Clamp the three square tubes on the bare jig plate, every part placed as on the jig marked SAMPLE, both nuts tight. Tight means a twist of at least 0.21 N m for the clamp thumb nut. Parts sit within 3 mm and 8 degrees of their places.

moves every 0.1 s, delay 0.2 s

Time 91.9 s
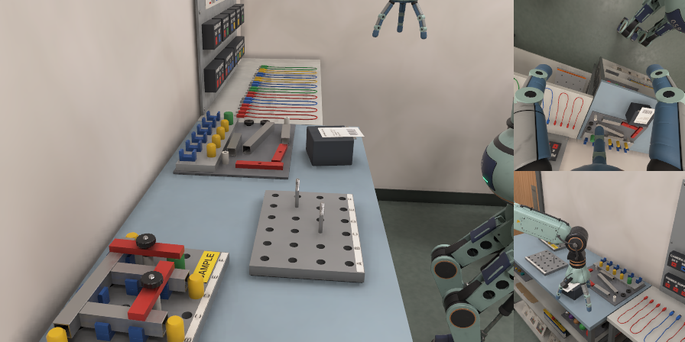C525 R614555639500600500473500404142t500418647i571541647m429541647e666471572

hold
B504498503
B515493509
B528487518
B541481526
B549477531
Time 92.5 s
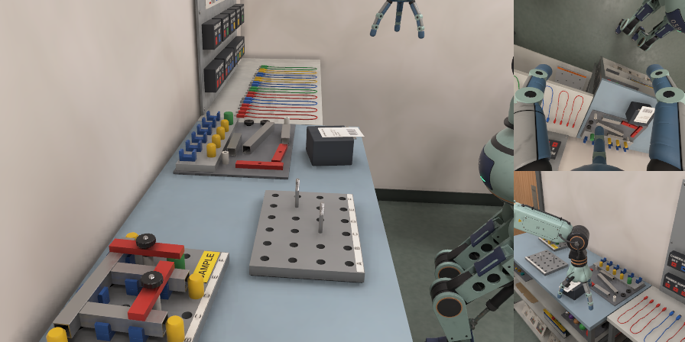C525 R610554639500600501474501403142t500418647i571541647m429541647e664471574

B552476533
B551477533
B543481528
B533485521
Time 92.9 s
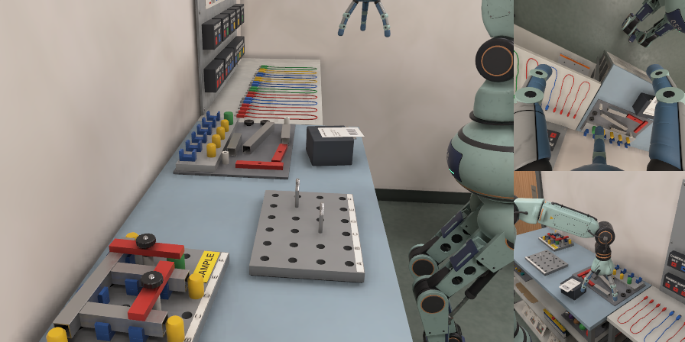C525 R584555648500600500484500401142t500418647i571541647m429541647e646471586

B519491512
hold
hold
hold
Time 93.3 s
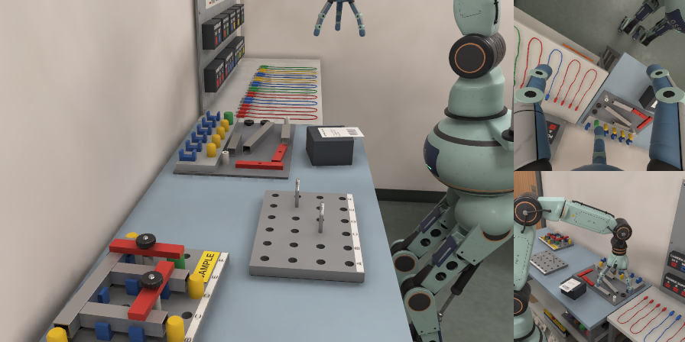C525 R568555652500600500489500401142t500418647i571541647m429541647e632471594

hold
hold
hold
hold
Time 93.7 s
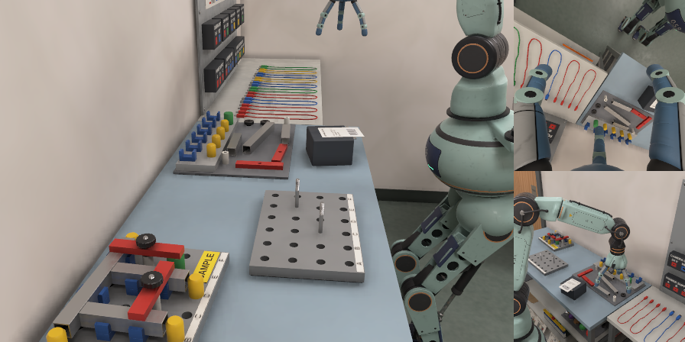C525 R569555651500600500489500401142t500418647i571541647m429541647e632471594

R498501498t500503500i497498500m503498500
R493503496500501500500t500512500i490494500m510494500
R487505493i490494500m510494500
R482507490500502500500t500510499i491495499m509495499
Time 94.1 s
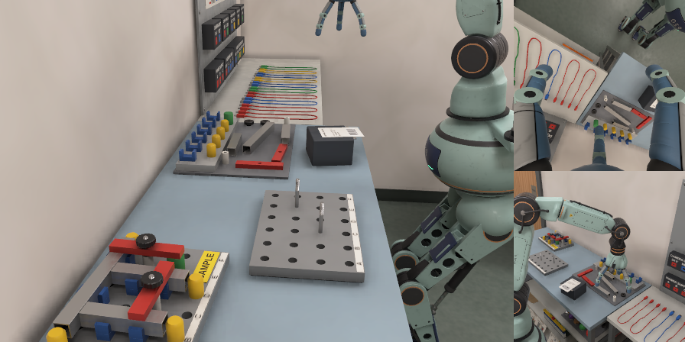C525 R568555650500600500489500401142t500420647i568539647m432539647e632471594

R475510486501503501500t500506500i491495500m509495500
R469513483501504501500t500505500i490495500m510495500
R464516480500504501500t500505500i490494500m510494500
R459518477500504501500t500507500i490494500m510494500
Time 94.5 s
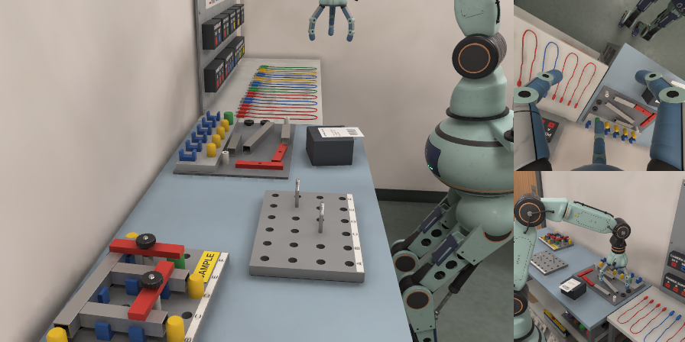C525 R559559646500600501485501401114t500434647i555532647m445532647e628473595

R458518476501504501500t500508500i490494500m510494500
R458519476501505501500t500508500i490494500m510494500
R458520476500505502500t500508500i490494500m510494500
R458520477500504502500t500509500i490494500m510494500
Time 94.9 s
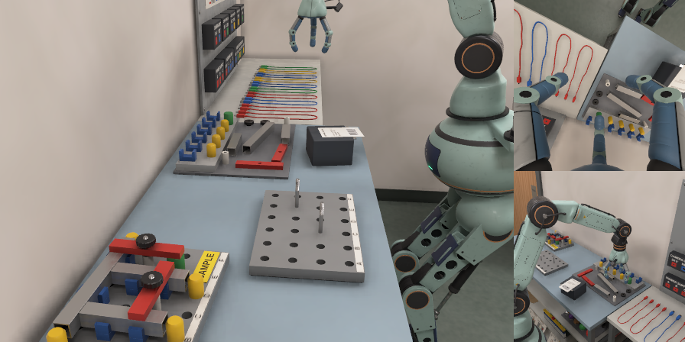C525 R542566636500600503479503402089t500442647i543525647m457525647e618476598

R458520477501504501500t500509500i489494500m511494500
R458520476501505501500t500511500i489494500m511494500
R459520477500505502500t500512500i490494500m510494500
R459521477500504502500t500512500i495497500m505497500
